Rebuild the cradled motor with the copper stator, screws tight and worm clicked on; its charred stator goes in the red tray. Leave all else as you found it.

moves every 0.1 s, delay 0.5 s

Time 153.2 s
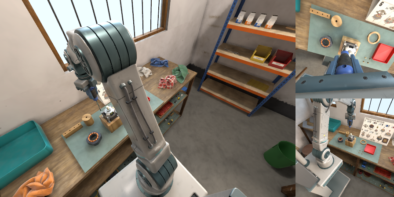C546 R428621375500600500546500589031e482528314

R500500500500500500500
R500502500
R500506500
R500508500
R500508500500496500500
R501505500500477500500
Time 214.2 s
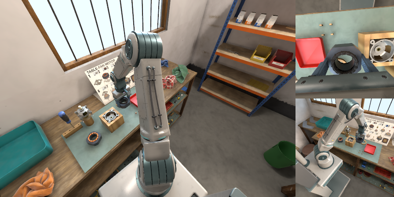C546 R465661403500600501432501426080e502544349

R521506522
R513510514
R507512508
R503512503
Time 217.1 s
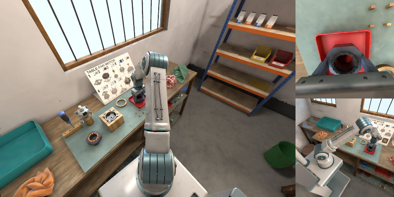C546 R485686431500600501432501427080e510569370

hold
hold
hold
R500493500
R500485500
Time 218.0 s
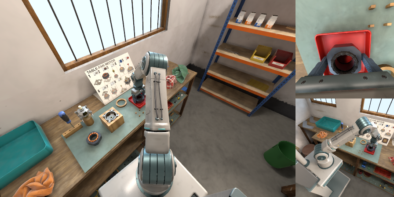C546 R485686431500600501432501427092e510569370

R485471481500497500500
R479479473500495500500
R472488464500494500500e493480482
R466494458499493500500
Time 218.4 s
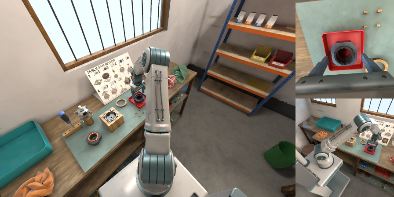C546 R484671430500600501432501427092e510560365

R464498454499492500500
R462499452500492500500
R463500452500492500500
R463500452499492500500
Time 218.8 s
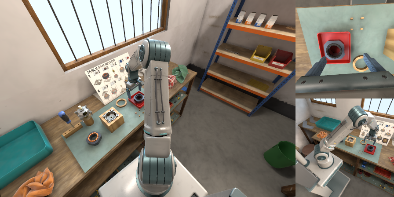C546 R475662418500600502437501422103e508550356

R462500452499492500500
R462500451500492500500
R463499451500491500500
R463499452500491501500
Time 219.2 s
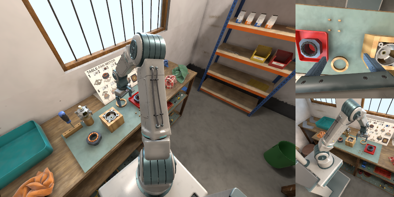C546 R459661398500600501447501415103e500543348

R463500453499492500500
R463501452499492500500e479499489
R464502455500493500500e479501490
R468503460500493500500
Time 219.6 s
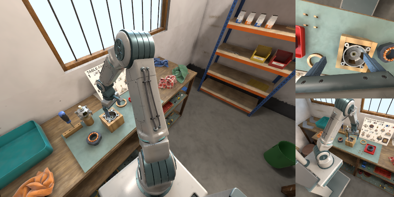C546 R442661377500600501458501409103e490539341

R474507467500494500500
R480511474499496501500
R488515483499497501500
R493517491
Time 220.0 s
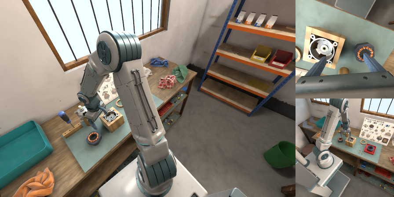C546 R426662356500600501469501405103e481538335

R497518496
R499516499
R500512500
R500507500
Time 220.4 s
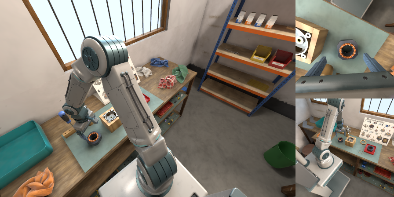C546 R416667344499600501477500403103e472541333

hold
hold
hold
R501503500
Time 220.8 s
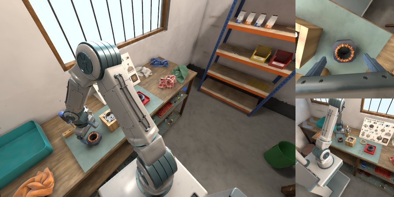C546 R416673343499600500477500403103e468544335

R501507500
R500513500
R500517500
R500519500
R500518500500499500500
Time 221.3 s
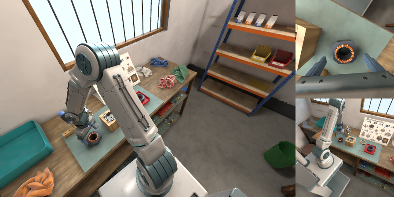C546 R416674343499600500477500403103e467545335

R500516501
R500513500
R500509500
R500505500
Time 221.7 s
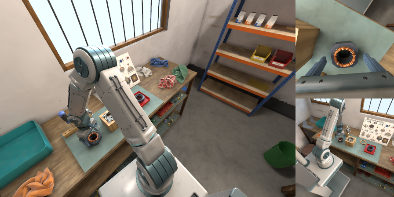C546 R416682343499600500477500403103e463549337

hold
hold
R500500500500500500460
R500500500500500500460
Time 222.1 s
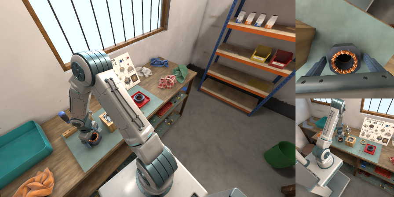C546 R416687344499600500477500403103e459552338

R500500500500500500460
R500500500500500500460
R500500500500500500490
R500500500500500500490
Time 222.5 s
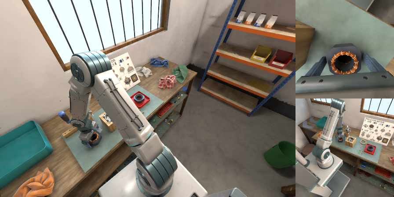C546 R416688343499600500477500403088e459553338

R500500500500500500490
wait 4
R500495500
R501488500
R500476500
R501467500
R501461501
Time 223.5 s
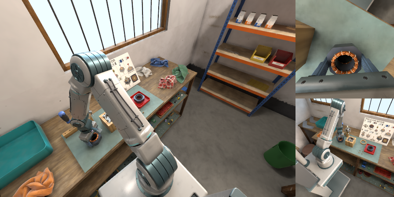C546 R416688344499600500477500403080e459553338

R502461503500501500500
R505465508500504500500
R510471515500507500500
R517478524500511500500
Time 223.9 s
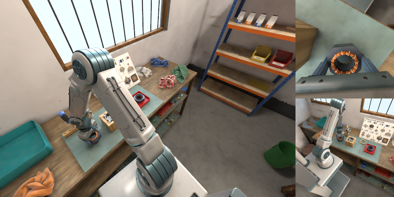C546 R416679343499600500477500403080e464548336

R524484532500514500500
R529489540500517500500e522496508
R533493545500520500500e521499511
R531495543500519500500e518500510
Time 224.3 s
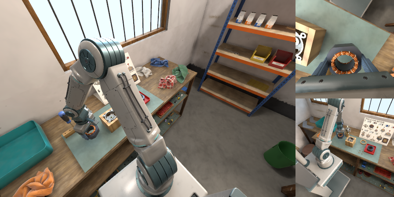C546 R418665347499600500472500404080e474540333

R527496537501516500500e514501509
R519496525501512500500e509502506
R511497515500507500500
R505497507500503500500
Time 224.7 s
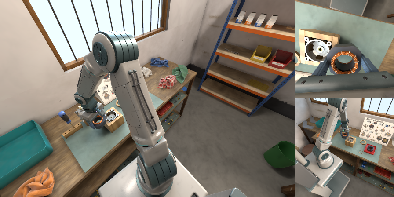C546 R431661363499600500449500414080e484538336

hold
hold
hold
hold
